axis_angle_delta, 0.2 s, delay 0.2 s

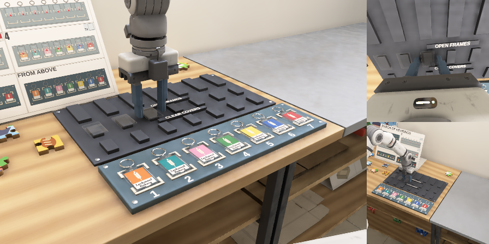R 620 106 14, 0 0 -100, 36 -93 0, 44. Camera 0 197 317, 85 -23 -47, -24 -97 2

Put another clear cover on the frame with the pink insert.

position: 0.0 0.0 0.0; gripper: 3.3
